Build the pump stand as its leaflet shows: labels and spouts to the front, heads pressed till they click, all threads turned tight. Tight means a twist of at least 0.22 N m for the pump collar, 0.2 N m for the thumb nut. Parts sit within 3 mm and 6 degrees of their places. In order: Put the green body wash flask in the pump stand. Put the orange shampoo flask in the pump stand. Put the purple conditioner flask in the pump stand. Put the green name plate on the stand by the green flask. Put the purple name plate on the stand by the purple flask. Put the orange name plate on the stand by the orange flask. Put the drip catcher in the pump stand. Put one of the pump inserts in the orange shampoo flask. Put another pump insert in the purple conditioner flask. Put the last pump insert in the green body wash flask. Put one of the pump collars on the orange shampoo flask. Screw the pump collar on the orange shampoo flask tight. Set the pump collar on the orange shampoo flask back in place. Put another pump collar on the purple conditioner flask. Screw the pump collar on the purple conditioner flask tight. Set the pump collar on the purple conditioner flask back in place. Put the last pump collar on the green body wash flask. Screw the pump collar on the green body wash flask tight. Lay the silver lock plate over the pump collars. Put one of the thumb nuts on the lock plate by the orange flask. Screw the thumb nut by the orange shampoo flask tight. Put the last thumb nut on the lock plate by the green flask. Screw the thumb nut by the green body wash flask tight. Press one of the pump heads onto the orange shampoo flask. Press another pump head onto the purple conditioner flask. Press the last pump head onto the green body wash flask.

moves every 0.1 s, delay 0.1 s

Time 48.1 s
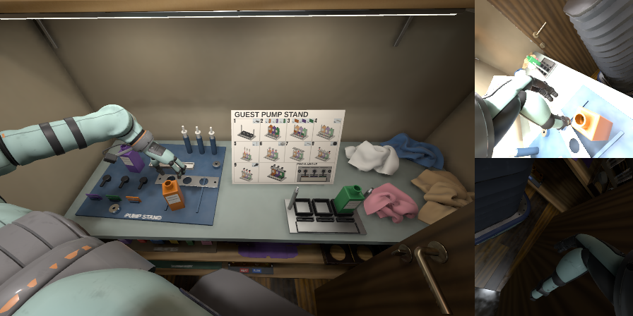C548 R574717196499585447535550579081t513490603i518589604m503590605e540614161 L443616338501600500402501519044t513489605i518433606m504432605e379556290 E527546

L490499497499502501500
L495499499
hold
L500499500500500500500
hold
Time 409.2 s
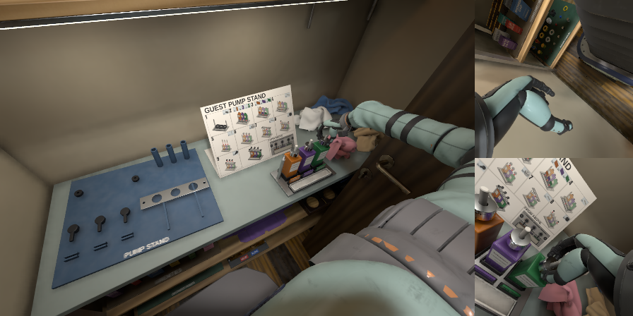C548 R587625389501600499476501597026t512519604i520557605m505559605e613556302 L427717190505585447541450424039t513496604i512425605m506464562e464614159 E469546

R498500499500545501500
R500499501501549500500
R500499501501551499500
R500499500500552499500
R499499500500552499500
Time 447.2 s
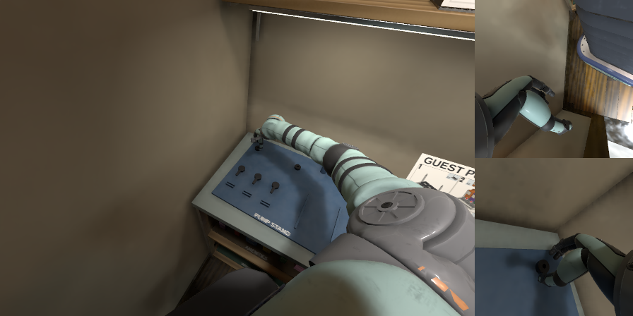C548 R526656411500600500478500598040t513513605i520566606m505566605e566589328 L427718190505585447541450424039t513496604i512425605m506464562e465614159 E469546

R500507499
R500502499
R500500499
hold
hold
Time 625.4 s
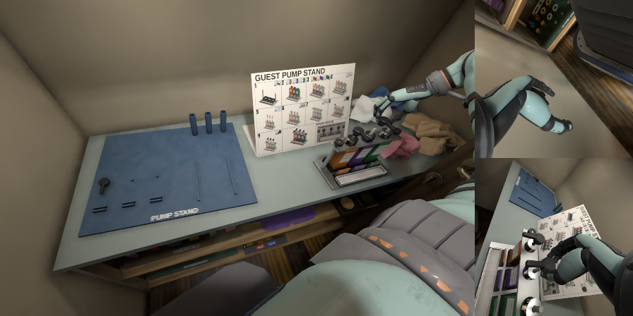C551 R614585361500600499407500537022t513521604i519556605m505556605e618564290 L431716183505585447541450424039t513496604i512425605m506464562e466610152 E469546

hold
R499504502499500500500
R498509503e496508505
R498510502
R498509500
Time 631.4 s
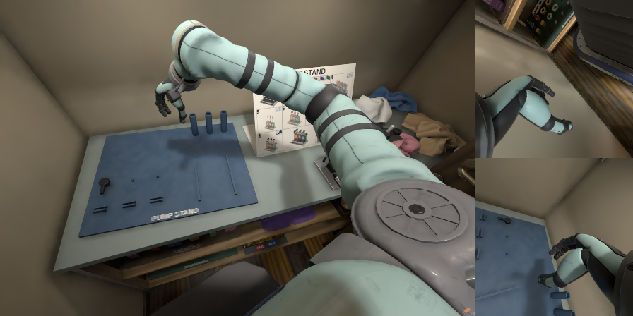C551 R456580347500600498416501554042t513512604i520566606m505567605e542560338 L432716183505585447541450424039t513496604i512425605m506464562e467610152 E469546

R446498493502502501500
R446498494
R447498494501502501500
R449498494501502501500
R459498495
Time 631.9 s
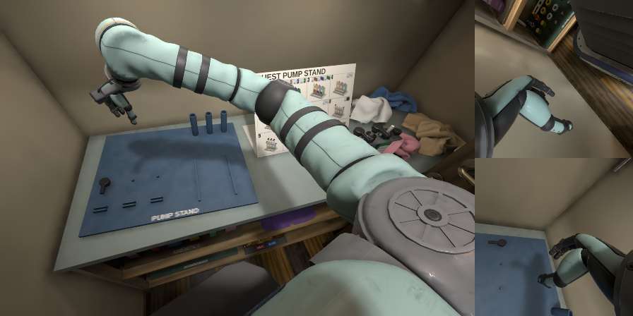C551 R427579344500600498418501557042t513512604i520566606m505567605e515556331 L432716183505585447541450424039t513496604i512425605m506464562e467610152 E469546

R471498496502501501500
R486498498
hold
hold
hold
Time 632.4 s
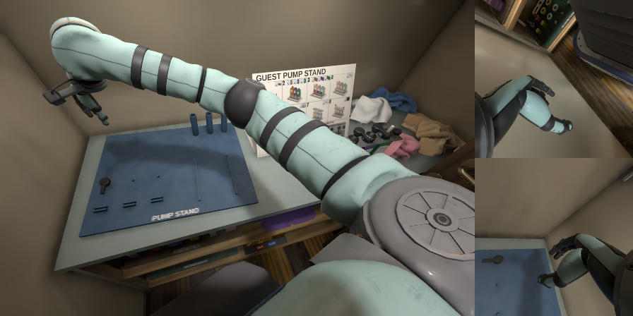C551 R416579343500600500419500558042t513512604i520566606m505567605e507554327 L432716183505585447541450424039t513496604i512425605m506464562e467610152 E469546

R501499500500500500500
hold
B500500505
B500500519
B500500536
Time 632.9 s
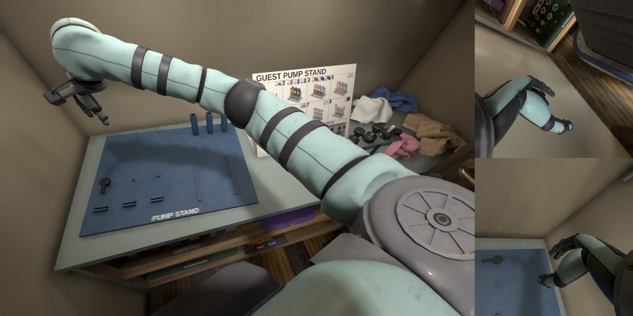C551 R416579343500600500419500558042t513512604i520566606m505567605e506554327 L432716183505585447541450424039t513496604i512425605m506464562e468610152 E469546

B500500545
B500500543
B500500530
hold
hold
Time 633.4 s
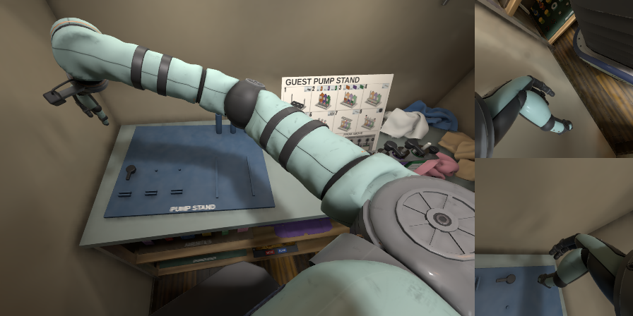C551 R416579344500600500419500558042t513512604i520566606m505567605e507554327 L432716183505585447541450424039t513496604i512425605m506464562e468610153 E469546

hold
hold
hold
R501507499
R501519499
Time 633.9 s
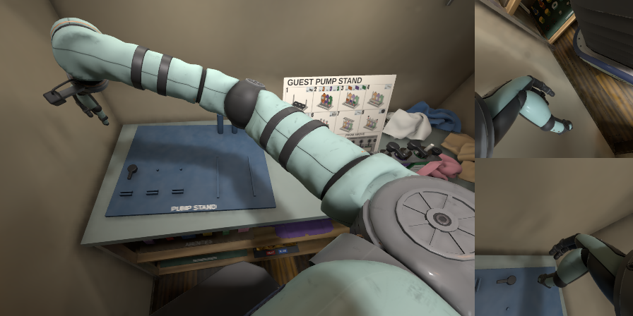C551 R416580344500600500419500558042t513512604i520566606m505567605e507555327 L432716183505585447541450424039t513496604i512425605m506464562e467610152 E469546

R501532500
R502542500
R502548500
R501551499
R501548499
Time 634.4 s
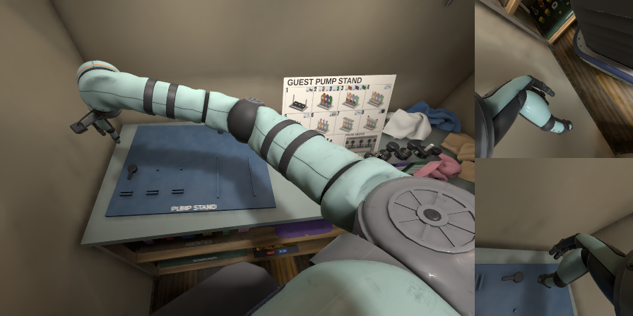C551 R416602344500600500419500558042t513512604i520566606m505567605e509568325 L432716183505585447541450424039t513496604i512425605m506464562e467610152 E469546

R501542499
R501530499
R502519500
R502510499
R501504499
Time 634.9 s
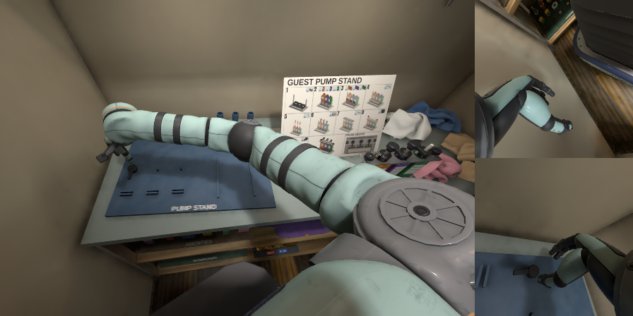C551 R416620344500600500419500558042t513512604i520566606m505567605e510576323 L432716183505585447541450424039t513496604i512425605m506464562e467610152 E469546

hold
R501499500
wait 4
R502498499
R503498499
hold
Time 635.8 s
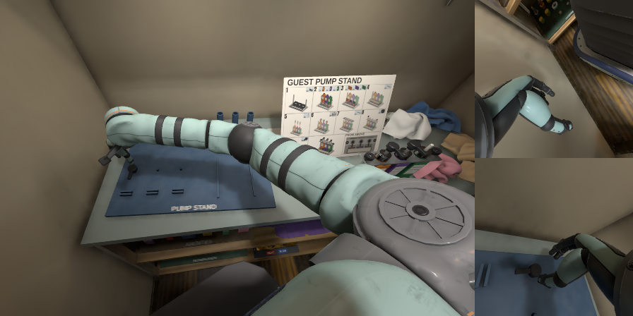C551 R417621344500600500419500558042t513512604i520566606m505567605e510576323 L432716183505585447541450424039t513496604i512425605m506464562e467610152 E469546

hold
hold
R500506500501501500500
R500515501
R501520501
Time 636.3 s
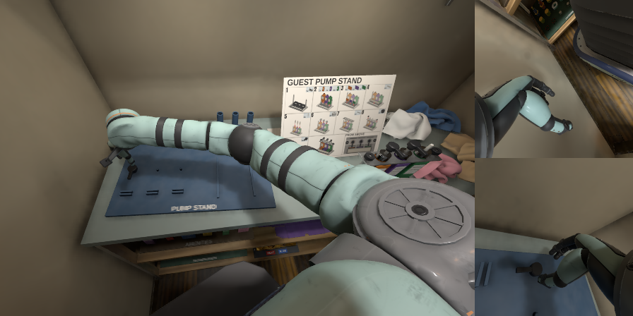C551 R417624344500600500419500559042t513512604i520566606m505567605e509578322 L432716183505585447541450424039t513496604i512425605m506464562e467610152 E469546

R501521500
R501518500
R501513500500500500500
R501507500
R501503499
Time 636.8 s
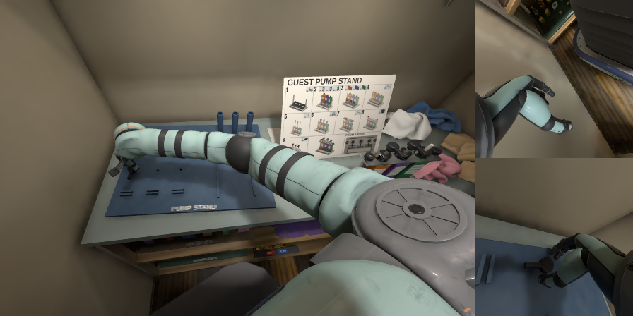C551 R417633344500600500419500559042t513512604i520566606m505567605e508581319 L432716183505585447541450424039t513496604i512425605m506464562e467610152 E469546

hold
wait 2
Rt500506500i500495500m500495500
hold
Ri500494500m500495500
Rt500504500i500494500m500495500
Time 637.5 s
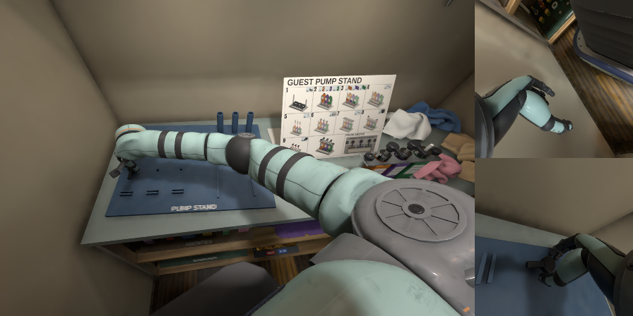C551 R417634344500600500419500559034t513516605i520562606m505562605e508581319 L432716183505585447541450424039t513496604i512425605m506464562e467610152 E469546

Rt500504500i500494500m500495500
Rt500504500i500494500m500495500
Rt500502500i500499499m500495500
Rt500505499i500496499m500498499
Rt501517495i499490497m500494497
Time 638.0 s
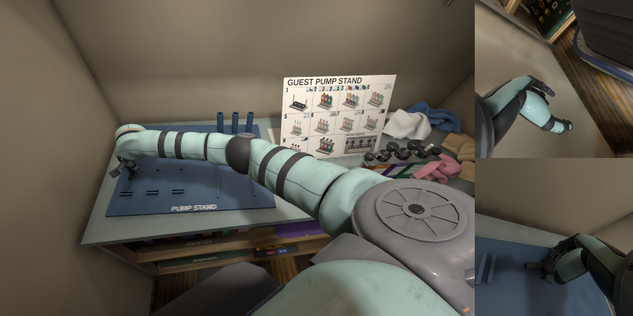C551 R416634344500600500419500559026t513519605i520558606m505557606e508581319 L432716183505585447541450424039t513496604i512425605m506464562e467610152 E469546

Rt502522493i499488497m500491496
Rt502520494
Rt502520494i498487497m500490497
R501496500
R501493500
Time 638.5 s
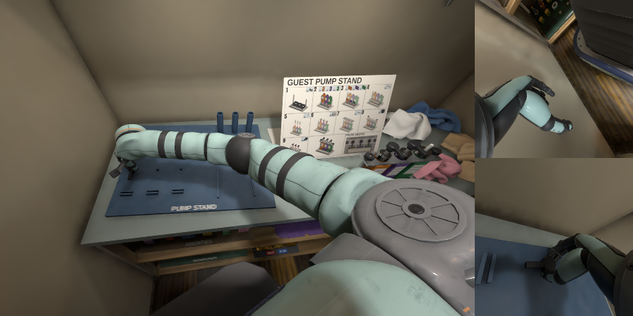C551 R417634344500600500419500559023t513521604i521556606m506557605e508581319 L432716183505585447541450424039t513496604i512425605m506464562e467610152 E469546

R502486499e501492505
R502478499e502489507
R501477500e501491506
R501482500
R501486500
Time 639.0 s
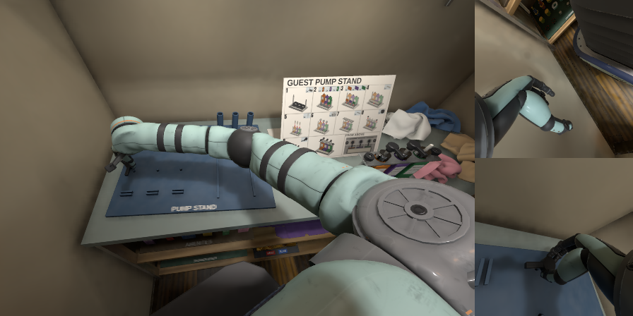C551 R416625344500600500419500559023t513521604i520556606m506556605e509577322 L432716183505585447541450424039t513496604i512425605m506464562e467610152 E469546

R501491500
R501495499
hold
hold
hold
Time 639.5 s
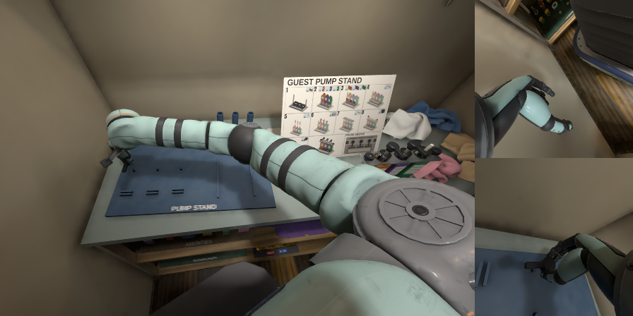C551 R417622344500600500419500559023t513521604i520556606m506556605e510576322 L432716183505585447541450424039t513496604i512425605m506464562e467610152 E469546

B500499496
B499497484
B499494467
B498491451
B498489441
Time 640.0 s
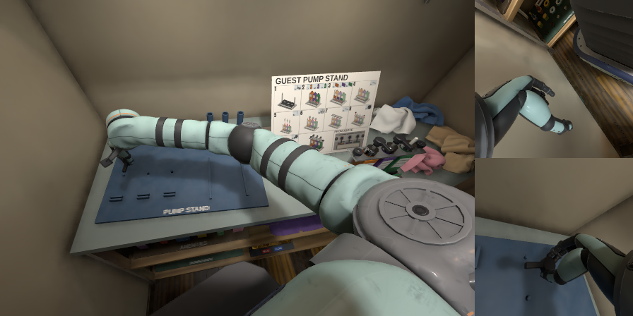C551 R417623344500600501419500559023t513521604i520556606m506556605e510576323 L433716183506585447541450424039t513496604i512425605m506464562e468610153 E469546

B497489436
B497489436
B498489442
R500498499 B499491454
B499495470
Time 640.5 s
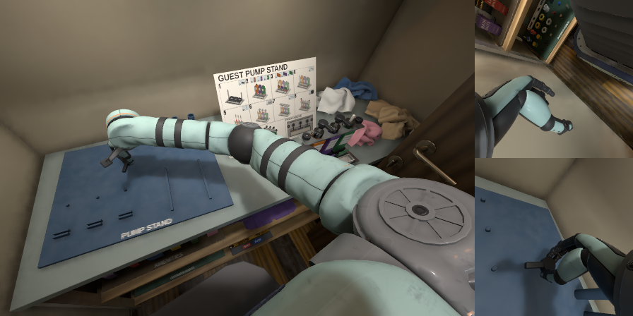C551 R416622344500600500419500559023t513521604i520556606m506556605e509576322 L432716183505585447541450424039t513496604i512425605m506464562e467610152 E469546

B499498487
Rt503520494i498488496m499491496
hold
hold
hold
